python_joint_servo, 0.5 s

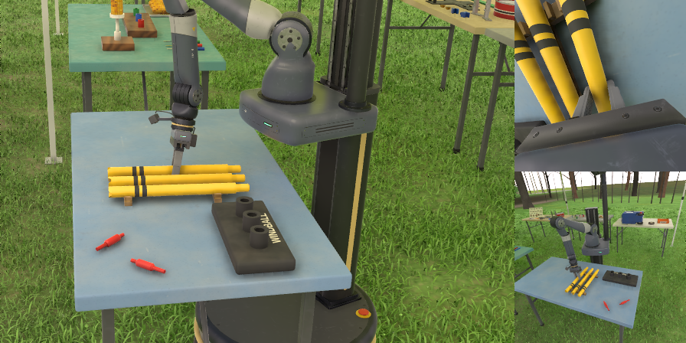R joints 38 72 113 120 19 44, 336 -136 27, 25 17 -95, -35 -91 -25, 29. Torso joints 574. Base. Camera 1207 1600 863, -51 -77 -39, -84 53 6
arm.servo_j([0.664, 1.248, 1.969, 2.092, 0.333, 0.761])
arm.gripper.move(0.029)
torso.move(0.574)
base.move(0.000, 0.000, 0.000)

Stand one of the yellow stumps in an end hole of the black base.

arm.servo_j([0.644, 1.084, 2.088, 1.882, 0.428, 0.880])
arm.gripper.move(0.000)
